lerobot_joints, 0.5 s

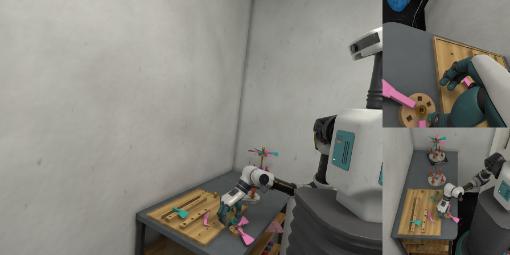R joints -19 23 129 31 -72 -14, 333 -242 51, 0 0 -100, 88 47 0, 43, tips 15 16 125, 24 74 125, 6 74 125, -10 40 66, -21 39 59. Torso joints 457. Base. Camera 476 674 545, 6 -99 -12, -99 -7 9
{"j1.pos": -18.5, "j2.pos": 22.5, "j3.pos": 129.0, "j4.pos": 30.9, "j5.pos": -71.6, "j6.pos": -13.6, "grip.pos": 45, "thumb_x.pos": 14.7, "thumb_y.pos": 15.9, "thumb_z.pos": 124.6, "index_x.pos": 23.9, "index_y.pos": 74.3, "index_z.pos": 125.3, "middle_x.pos": 6.4, "middle_y.pos": 74.4, "middle_z.pos": 125.4, "ring_x.pos": -9.8, "ring_y.pos": 40.2, "ring_z.pos": 66.1, "little_x.pos": -21.2, "little_y.pos": 38.6, "little_z.pos": 59.3, "t1.pos": 456.8, "forward.pos": 0.0, "left.pos": 0.0, "turn_left.pos": 0.0}

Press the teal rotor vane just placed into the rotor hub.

{"j1.pos": -18.6, "j2.pos": 22.4, "j3.pos": 128.4, "j4.pos": 31.1, "j5.pos": -70.9, "j6.pos": -13.9, "grip.pos": 28, "thumb_x.pos": 14.8, "thumb_y.pos": 22.9, "thumb_z.pos": 123.7, "index_x.pos": 23.9, "index_y.pos": 74.3, "index_z.pos": 125.3, "middle_x.pos": 6.3, "middle_y.pos": 73.9, "middle_z.pos": 125.3, "ring_x.pos": -9.9, "ring_y.pos": 40.2, "ring_z.pos": 66.3, "little_x.pos": -20.9, "little_y.pos": 38.7, "little_z.pos": 59.3, "t1.pos": 456.6, "forward.pos": 0.1, "left.pos": 0.1, "turn_left.pos": 0.0}
